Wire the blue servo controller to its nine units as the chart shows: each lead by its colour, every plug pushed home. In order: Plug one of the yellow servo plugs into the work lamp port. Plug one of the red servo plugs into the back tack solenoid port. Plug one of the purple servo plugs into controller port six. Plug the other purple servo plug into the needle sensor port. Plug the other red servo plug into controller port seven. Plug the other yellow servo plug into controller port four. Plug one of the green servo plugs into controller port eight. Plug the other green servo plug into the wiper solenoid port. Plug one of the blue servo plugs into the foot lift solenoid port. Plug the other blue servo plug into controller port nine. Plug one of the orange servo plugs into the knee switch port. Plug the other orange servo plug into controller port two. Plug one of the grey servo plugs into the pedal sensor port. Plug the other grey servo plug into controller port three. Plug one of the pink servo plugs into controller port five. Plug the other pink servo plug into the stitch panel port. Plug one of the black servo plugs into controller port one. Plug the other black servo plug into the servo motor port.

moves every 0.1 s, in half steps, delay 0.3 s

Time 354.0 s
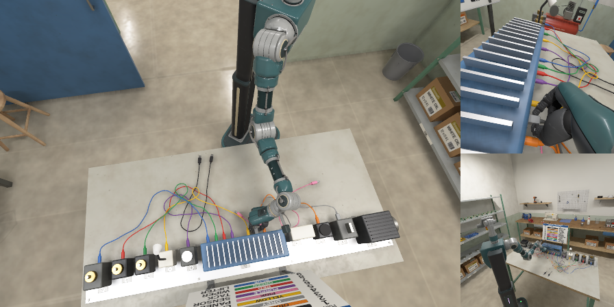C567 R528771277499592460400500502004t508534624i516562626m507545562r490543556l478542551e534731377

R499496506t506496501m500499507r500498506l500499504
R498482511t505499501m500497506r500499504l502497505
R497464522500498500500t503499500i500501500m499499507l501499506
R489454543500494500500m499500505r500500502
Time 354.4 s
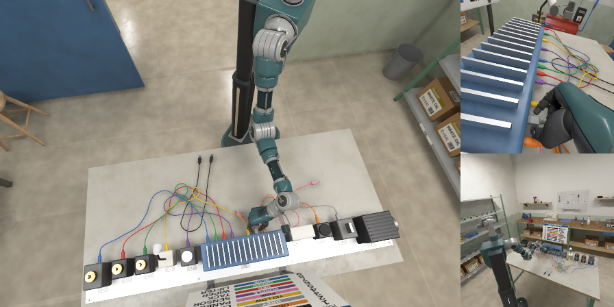C567 R527771277499592460400500502010t510530623i515565625m507545564r490542557l477541551e534731377

R480454560500486500500t501497500i500503500l500501503
R467466557500470500500r500500502e433524560
R459482545500454500500m500500501r500500502e412516566
R453494537500444500500r500500502l501499501e402508570
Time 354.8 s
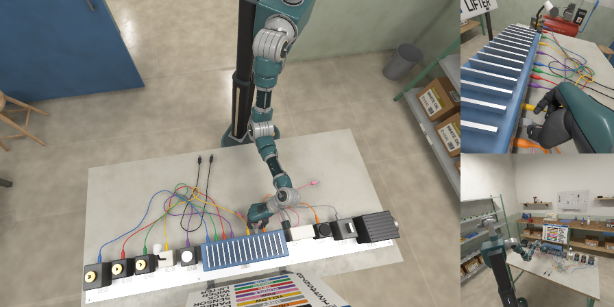C567 R526765281500592460400500500011t515529624i515566625m506543572r490541562l478539558e531733381

R453498537499442498500r500500502e402498573
R456502538497444500500e404490569
R459508535497448500500e409480562
R464528529500454500500
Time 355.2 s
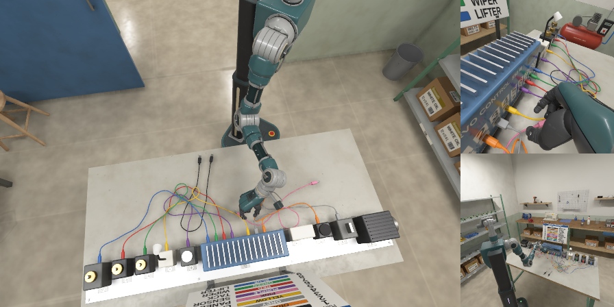C567 R519760291512592462404500472015t515526624i515568625m506543574r490541564l479539559e515737395

R471546524500462500500
R480556517500474500500
R488552511499486498500
R496540505
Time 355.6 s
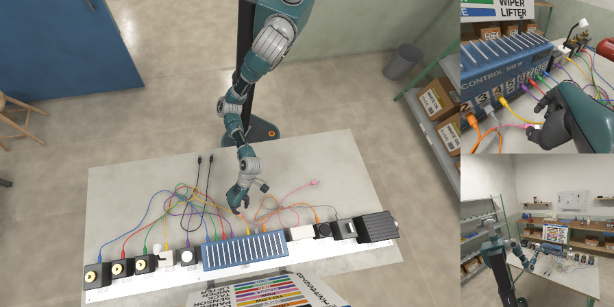C567 R511763298525592469421500438015t515526624i515568625m506543574r490541565l479539560e497734409

R501530504500498500500
hold
R501504502
hold
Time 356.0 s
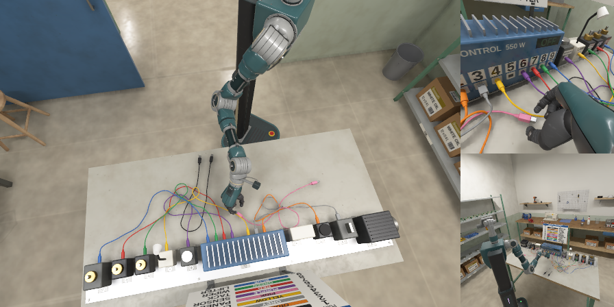C567 R508773300530591472430501429015t515526624i515568625m506543574r490541565l479539560e493732414

hold
hold
hold
R503500500
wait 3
R516496491502498503500
R530494480506496508500t500505499i500495499l500500499e506498461
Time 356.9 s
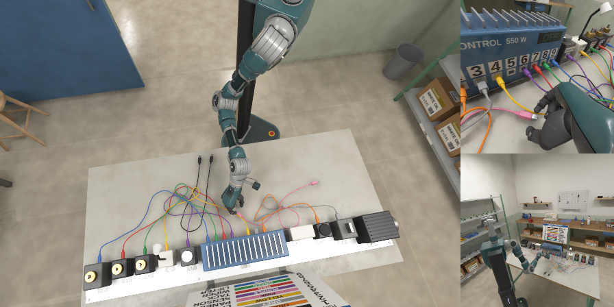C567 R508776300529591472430501428015t515526624i515568625m506543574r490541565l479539560e493733414

R540494473508494511500t500501500i500498500
R537498475508494511500t500503500i500496500
R527506483505494506500t500502501
R513514490502496503500i500496500
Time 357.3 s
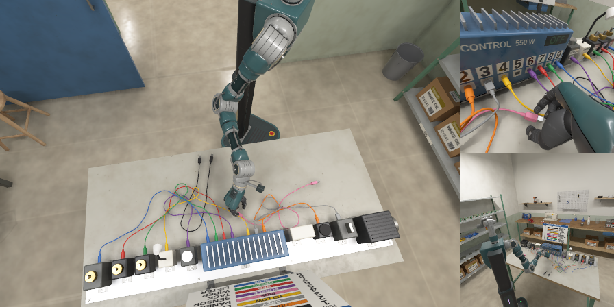C567 R512775298527593475432500427012t515528624i516566625m506543574r490541565l479539559e494733411

R501514494t499500500i500499500
R495510494t500506498i500493498m500500499
R492510493t500502500i500499500m500500501l500500501
R492512493t501506499i501496499m500501500l500501500
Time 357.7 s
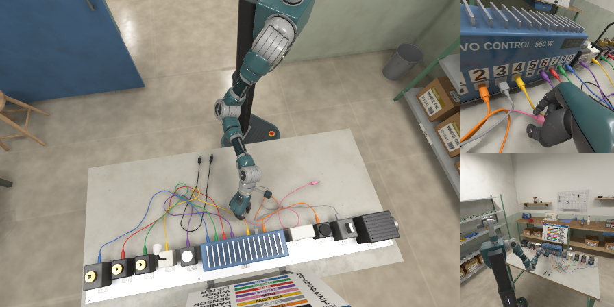C567 R516777294523595479434500425008t515530625i516563625m506543574r490541565l479539559e496733404

R495512496t501511497i502491497m500500497r500500497l500501498
R497510500t500499501i500502501m500500501r500499501l501500500
R498506501t500501500i499500500m500500501r500499500
Rt499492502i498508503r500500502l500500501
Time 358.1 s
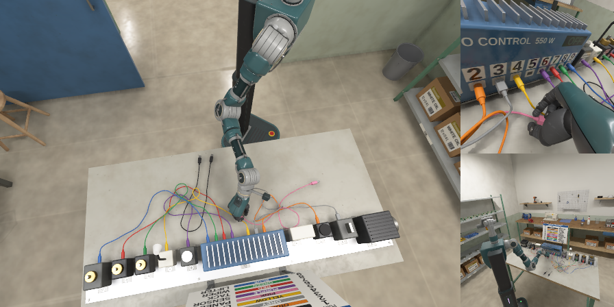C567 R515780292523595479434500425001t515535623i516558624m506544574r490541565l479539559e497732403

R501500502t499496501i498506502
Rt499500501i499502501
R501500502t500505500i501494500
Rt500506500
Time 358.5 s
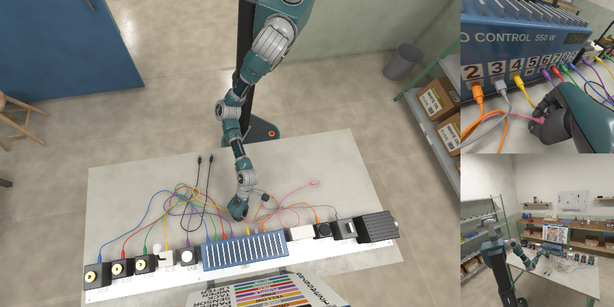C567 R514781292523595479434500425002t515534624i516560625m506544574r490540566l479539559e497732402

Rt500506500i501493500
Rt500505500i501494499
Rt500506500i501493499
Rt500508499i501493498
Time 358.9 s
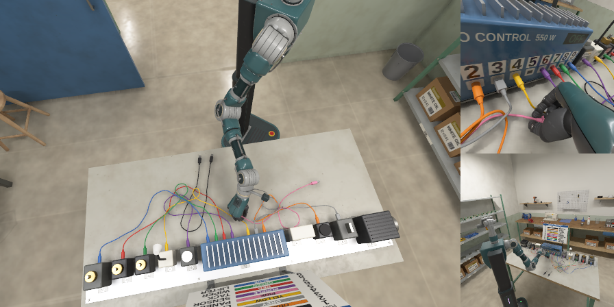C567 R514781292523595479434500425000t515538625i516556626m506544574r490540566l479539559e497732402

Rt500506499i500496499
Rt501511496i502488496m500500499r500500499l500500499
Rt502518493i504480493m500500497r500500497l500500497
Rt503523490i505475490l501500497
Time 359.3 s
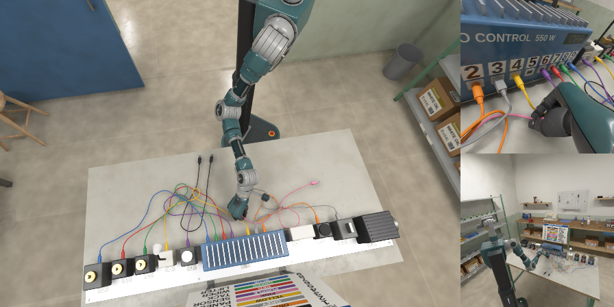C567 R514781292524595479434500425000t515540626i516555627m506544574r490540566l479539559e497732402

Rt500520492i501479491m500500497r500500497
Rt498515495i497487495m500500497r500500497l501501498
Rt501516494i502484494m500500497l500500498
Rt502512496i502488496m500500497r500500497l500500498
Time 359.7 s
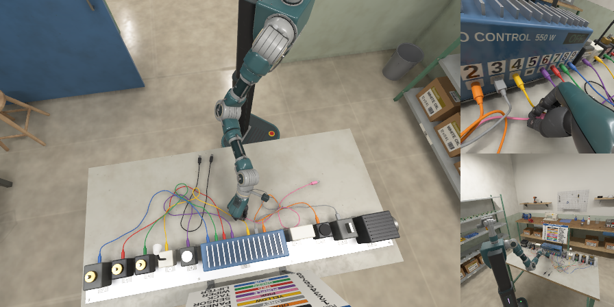C567 R514781292524595479434500425000t516540625i519552626m506544571r490540563l479539557e497732402

Rm500500497r500500497l500500498
Rt502513495i502487495m500500497l500501498
R502500506t502517494i503484494m500500497r499501498l500501498
R502498523500506500500t502519493i503482493r499501498
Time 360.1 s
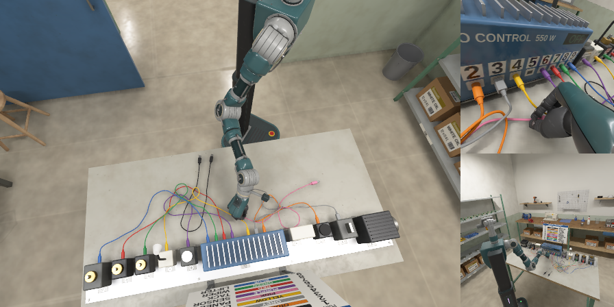C567 R514781292523595479434500425000t514540625i516553626m506544567r491540560l479540554e497732402

R505498544500510500500t502512496i502488496m500501498l500501498
R500498560498514501500t500514495i500486495r500501499e504512549
R491498569498518501500t500513496i498488496m500501499
R484500569500520500500i501487495r500502499e499504556
